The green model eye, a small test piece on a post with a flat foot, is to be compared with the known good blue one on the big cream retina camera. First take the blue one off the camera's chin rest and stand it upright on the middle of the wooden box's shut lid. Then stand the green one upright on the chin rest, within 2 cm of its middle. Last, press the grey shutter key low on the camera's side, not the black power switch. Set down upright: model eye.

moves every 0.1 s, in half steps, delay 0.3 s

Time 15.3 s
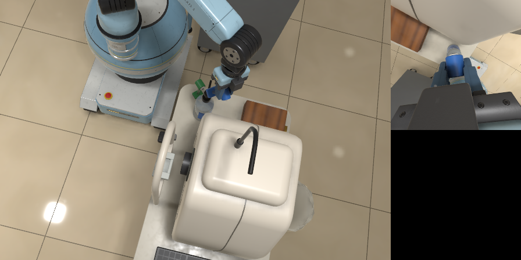C571 R550754362497599486409491459029e469667442

R588564507474526495500
R585566508473526494500
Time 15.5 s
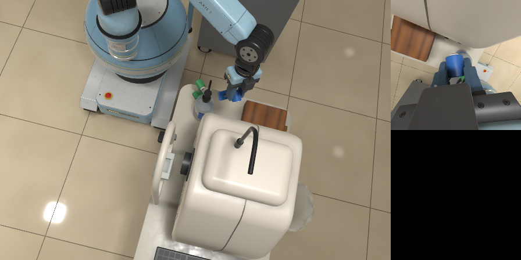C571 R560760364495598479406489469029e475669438

R584568506473526491500
R581570504471524490500
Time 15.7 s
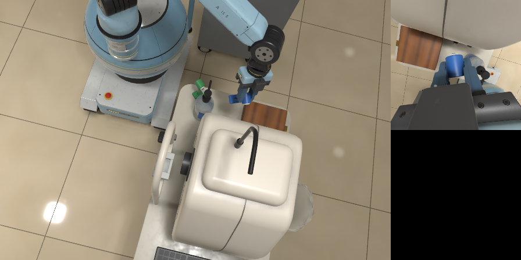C571 R570767365493595471403487479029e482671435

R578572501471524490500
R571568500473522488500
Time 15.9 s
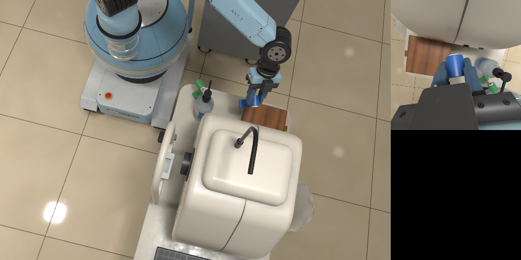C571 R579775365492592463401487490029e490674433

R562562500475518488500
R547546499480514490500
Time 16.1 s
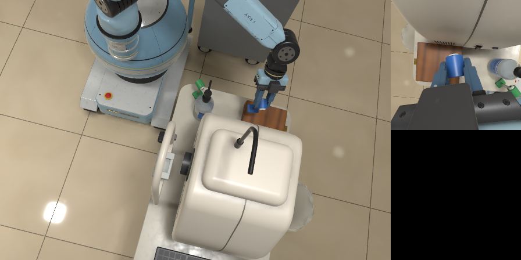C571 R588783366491588454400491500029e499678432

R531532499484510494500
R514514499
